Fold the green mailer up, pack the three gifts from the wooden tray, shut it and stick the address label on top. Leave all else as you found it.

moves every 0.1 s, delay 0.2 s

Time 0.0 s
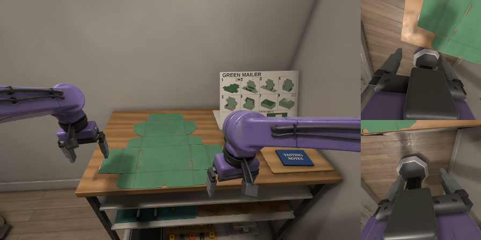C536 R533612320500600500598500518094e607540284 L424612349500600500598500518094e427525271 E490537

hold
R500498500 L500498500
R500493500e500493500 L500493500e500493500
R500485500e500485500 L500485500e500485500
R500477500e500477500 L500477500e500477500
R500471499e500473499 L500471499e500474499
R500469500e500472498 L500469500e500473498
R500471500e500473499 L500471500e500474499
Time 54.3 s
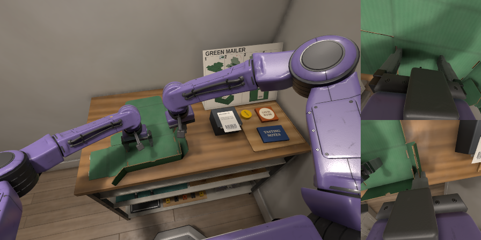C551 R502645351512599511596485525002e563549320 L453675349500600500597500526094e403595287 E488552

hold
R506497505500500510529
R511491507498499517540e551506494
R506488507495499517500
R490490504493499510510 L499511499
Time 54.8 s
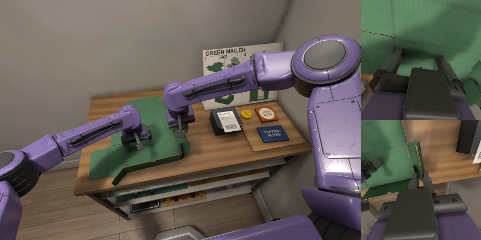C551 R504644351504599510597494525043e571549319 L454675349500600500597500525094e404595287 E488552

R468501500492500501500 L500504499
R453514495493500495508e450513512 L500493498499500500485
R450529492 L499475494e489489496
R457539489498500497500 L498456488500500500468
R470547491500500500500 L497445481501500500500
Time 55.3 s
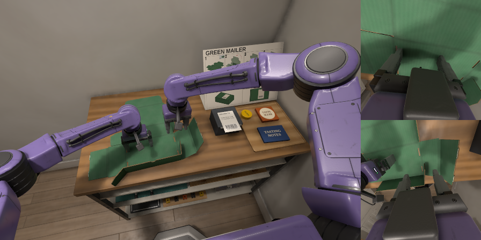C552 R491646349500600499597500526061e562554321 L454672347500600499597500525079e402593285 E488552

R482552493 L496447475502500500484e473472487
R491556497 L493462466504500500500e469481479
R497555499 L490479458505499500485e466488472
R500542500 L489493451507499500500e465495466
R501528500 L488499448508499501485e467497464
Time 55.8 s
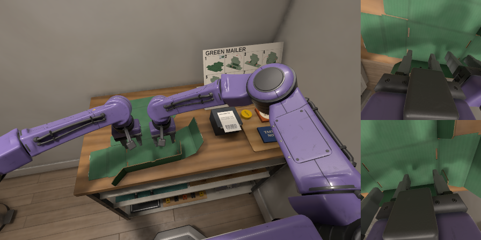C552 R482669347500600499597500526061e548568323 L451653335500600505597499525030e389584278 E488552

R501518500 L489503446509500501500e469500461
R501515500 L489504447508500501485e472502460
R501514499 L489504448508500500500
L490504453507500500500
L493504469505500500500
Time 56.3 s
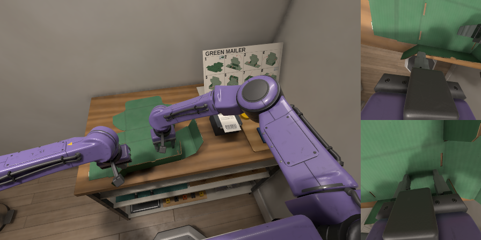C551 R482676349500600500597500526061e546573324 L446653313499598519597496526000e375584262 E488552

hold
L499502499
hold
hold
hold
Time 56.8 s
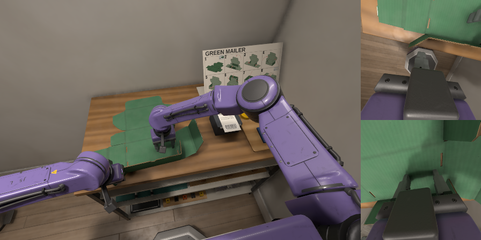C551 R482675348500600500597500526061e546573324 L444654304499597523597495525000e371584255 E488552

R501512499 L499516502500500500510
R501511499 L499532501500500500506
L499544500
L499543500e505520502
L499535500
L498525501
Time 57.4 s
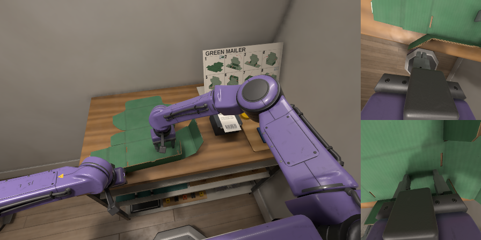C551 R482675348500600500597500526061e546573324 L444665304499597523597495526002e373589255 E488552

L493513506
L487506510
L482502513499499499500
L481501514
R501510499 L482500516
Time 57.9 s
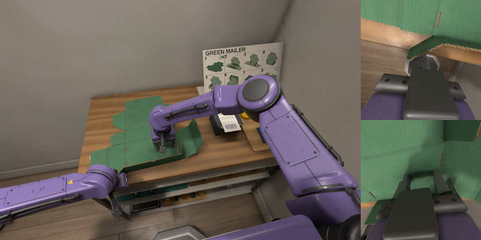C551 R482675348500600500597500526061e546573324 L441673305499597523597495526002e372591254 E488552

L484500518500500498500
L487499519500500496500
L489498521500501494500
L493497525499501492500
L497496529498501491500e502500505
